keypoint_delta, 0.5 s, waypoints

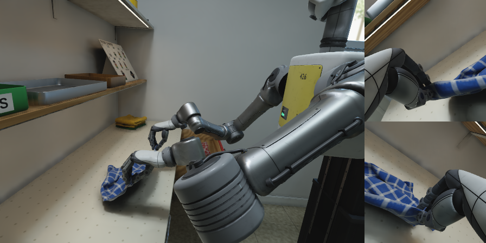R -102 372 888, -21 98 3, -97 -21 14, 0, tips 17 41 134, 25 56 135, 6 56 135, -12 51 132. L -147 378 614, -47 88 3, 88 47 -5, 0, tips 18 -44 133, 24 -59 135, 6 -60 134, -11 -56 131. Base. Camera 1313, 2 26 97, 100 -7 0

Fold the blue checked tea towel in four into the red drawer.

R498434487477497503478493503t501511496i498493497m500496498r500500500 L499434478498499501498499502t500494498i499504498m500501499r500499500 B500500500
